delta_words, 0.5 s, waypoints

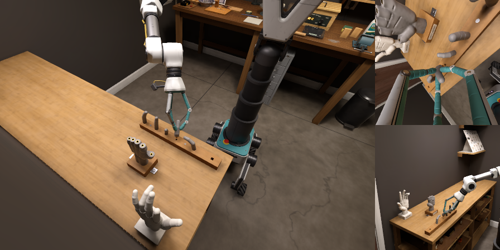R -26 562 465, 7 78 -62, 49 52 70, 13, tips 0 -9 199, 12 7 199, -12 9 199. Base. Camera 653, 3 76 65, 100 -3 0

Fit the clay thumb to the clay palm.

R left 4 up 19 near 11 tipaway 4 cw 9 tipright 2 close 13t500516494i479489491m521486490 B500500500
